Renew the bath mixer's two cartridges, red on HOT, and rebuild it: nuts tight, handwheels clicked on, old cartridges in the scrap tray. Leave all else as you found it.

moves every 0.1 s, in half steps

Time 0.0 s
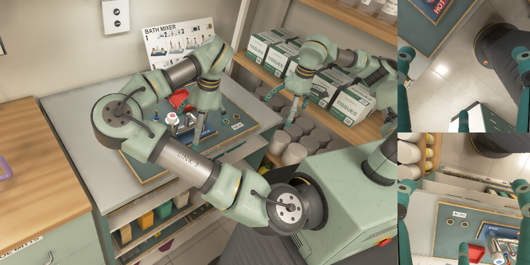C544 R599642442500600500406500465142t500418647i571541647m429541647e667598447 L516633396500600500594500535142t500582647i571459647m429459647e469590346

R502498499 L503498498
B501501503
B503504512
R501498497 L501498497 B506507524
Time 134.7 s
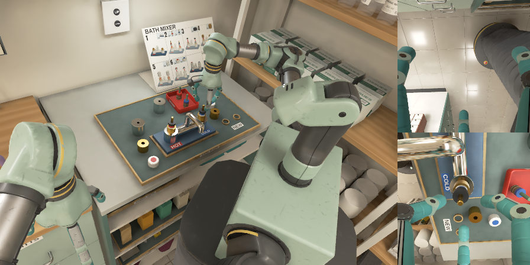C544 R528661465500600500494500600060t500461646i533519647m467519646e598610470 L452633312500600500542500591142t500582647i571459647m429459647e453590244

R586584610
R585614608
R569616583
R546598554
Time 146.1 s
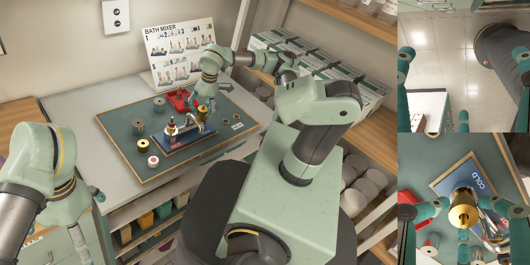C544 R525670461500600500462500408048t500468646i528516647m472516646e595615471 L452633312500600500542500591142t500582647i571459647m429459647e453590244

R501496497501340502500i500501500
R501496497501340502500m499501500
R502498499500340500500
R502496499502340499500
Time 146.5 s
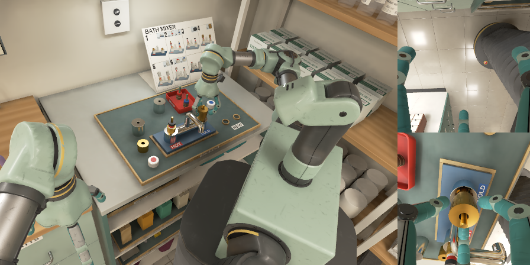C544 R525670461500600500542500409049t500467647i528516647m472516646e595614471 L452633312500600500542500591142t500582647i571459647m429459647e453590244

R502496499500340500500
R501496497500340500500e496490500
R501498497500340500500
R501498497500340500500
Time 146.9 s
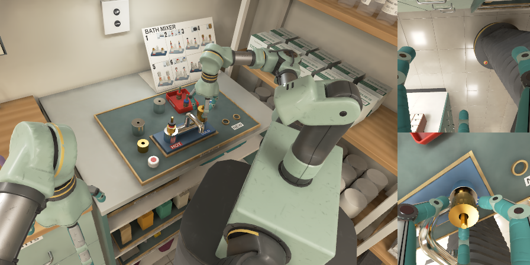C544 R525670461500600500595500468050t500467647i528517647m471517646e594613471 L452633312500600500542500591142t500582647i571459647m429459647e453589244

R501498497501338502500
R502498499500338500500
R502496499501338502500
R502496499500340500500
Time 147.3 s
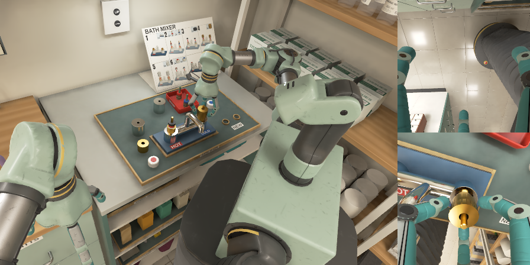C544 R525670461500600500587500549050t500467647i528517647m471517646e595612471 L452633312500600500542500591142t500582647i571459647m429459647e453589244

R503496498500340500500
R503496496500340500500e495490498
R501496497500340500500
R501496497500340500500
